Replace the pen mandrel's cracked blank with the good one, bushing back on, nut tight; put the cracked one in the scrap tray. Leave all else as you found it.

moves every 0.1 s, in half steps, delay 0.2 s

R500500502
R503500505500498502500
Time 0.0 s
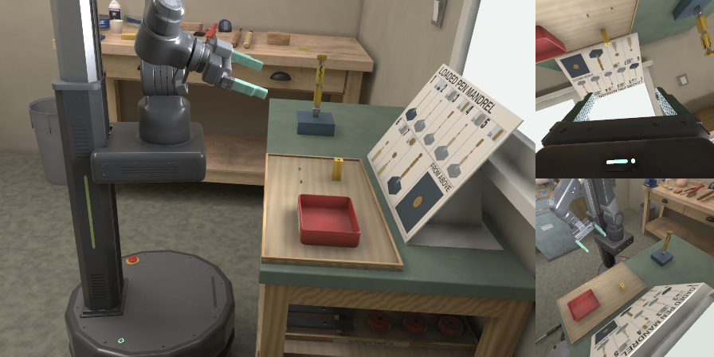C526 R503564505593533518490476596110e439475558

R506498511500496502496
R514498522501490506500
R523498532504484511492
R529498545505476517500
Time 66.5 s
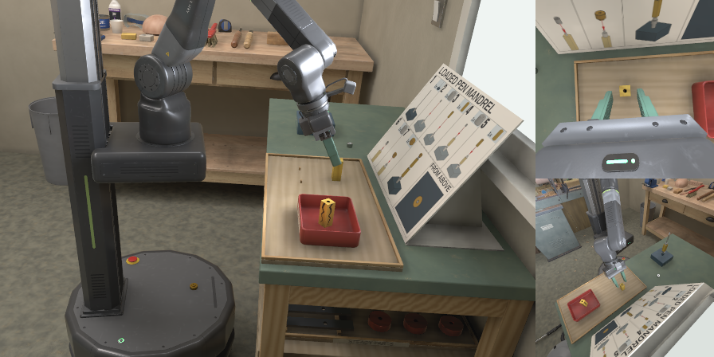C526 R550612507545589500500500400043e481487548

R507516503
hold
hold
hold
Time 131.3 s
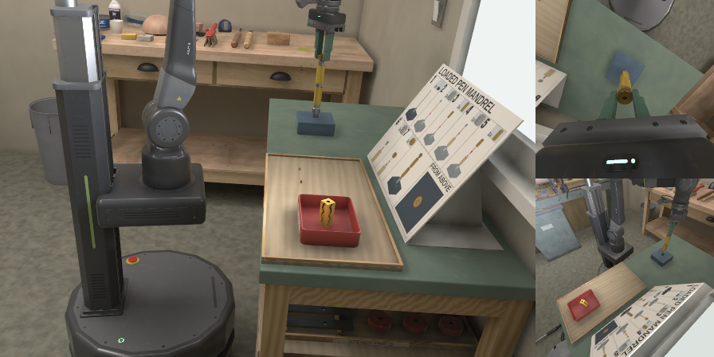C526 R545571597501600500446500584027e454511580

hold
hold
R498498500500490500500
R498498500500450500500
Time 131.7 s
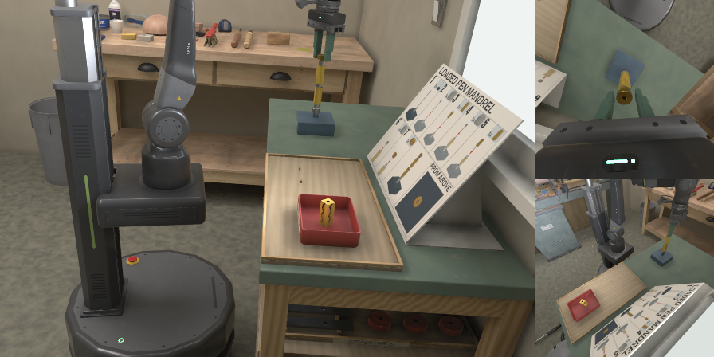C526 R545571597500600500446500584037e454511580

R498498500500408500500
R500500498500390500500
R500500498500386500500
R498500498500386500500
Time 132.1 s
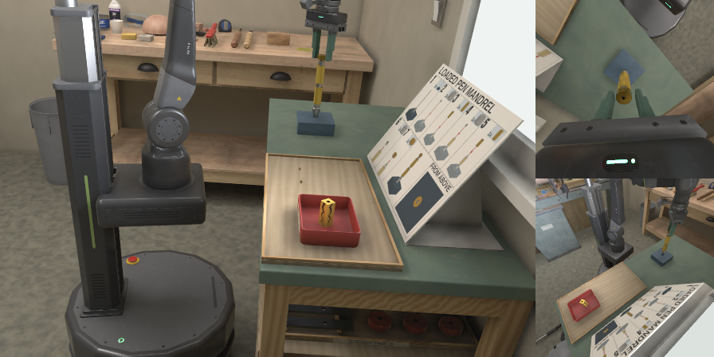C526 R545571597500600500410500543037e454511580

R498498500500386500500
R498498500500386500500
R500500500500386500500
R498500498500388500500
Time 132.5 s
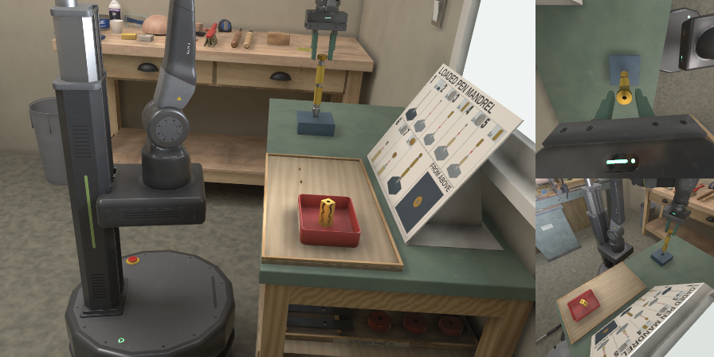C526 R545571597500600500404500471037e454511580

R498498498500388500500
R498498500500386500500
R500500500500386500500
R500500500500386500500
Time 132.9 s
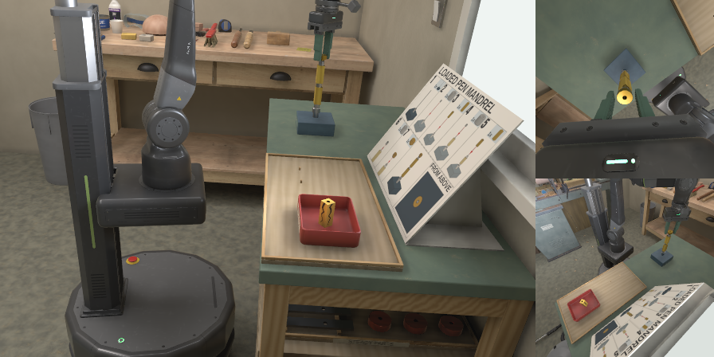C526 R545571597500600500457500410037e454511580

R498498498498386500500
R498498498498386500500
R498500500500388500500
R500500500500388500500
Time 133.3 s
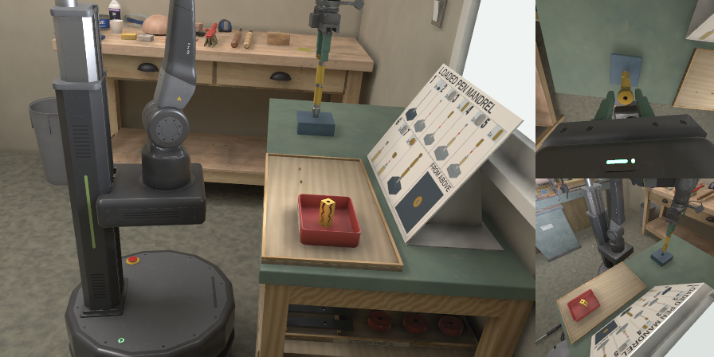C526 R545571597500600500538500408037e454511580

R500498498500386500500
R498498498500386500500
R498500500500386500500
R498500500500386500500
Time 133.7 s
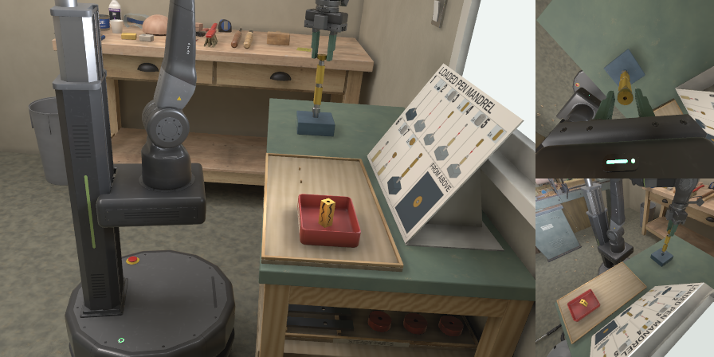C526 R545571597500600500594500466037e454511580

R500500500500386500500
R500498498500388500500
R498498498500388500500
R498498500500386500500
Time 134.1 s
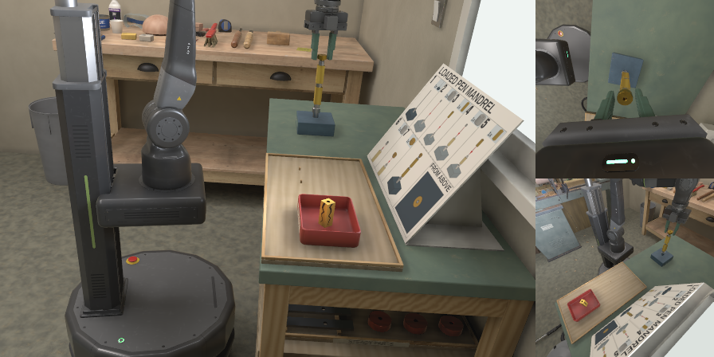C526 R545571597500600500588500547037e454511580

R498500500500386500500
R500500500500386500500
R498500498500396500500
R498498498500438500500
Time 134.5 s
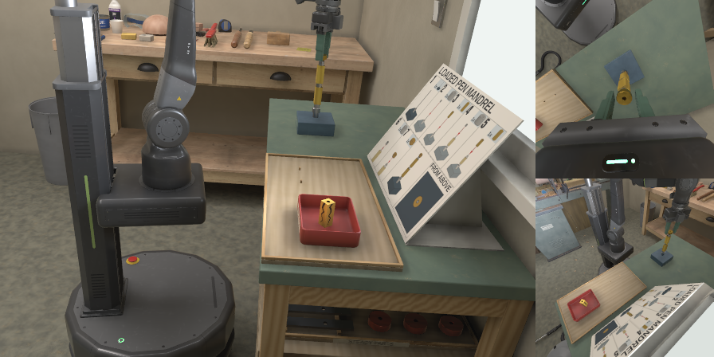C526 R545571597500600500524500597037e454511580

R498498500500478500500
hold
R500500500500500500484
hold
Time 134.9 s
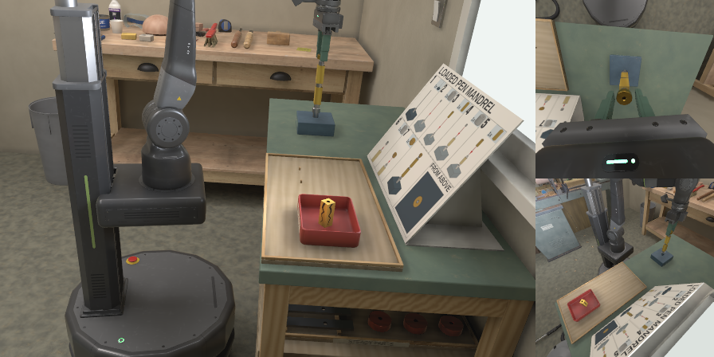C526 R545571597500600500486500599037e454511580

hold
hold
hold
hold
R498498500500510498500
